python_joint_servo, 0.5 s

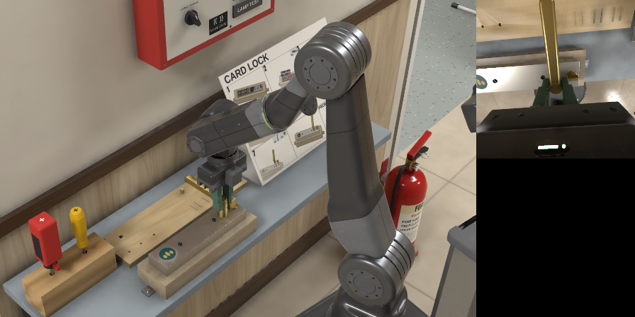R joints -22 24 103 0 52 12, 443 87 111, 0 0 -100, 18 -98 0, 21. Torso joints 382. Base. Camera -528 786 1204, 62 -47 -63, -60 -80 1
arm.servo_j([-0.389, 0.427, 1.801, 0.001, 0.909, 0.208])
arm.gripper.move(0.021)
torso.move(0.382)
base.move(0.000, 0.000, 0.000)

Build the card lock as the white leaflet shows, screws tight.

arm.servo_j([-0.389, 0.425, 1.803, 0.000, 0.910, 0.208])
arm.gripper.move(0.032)
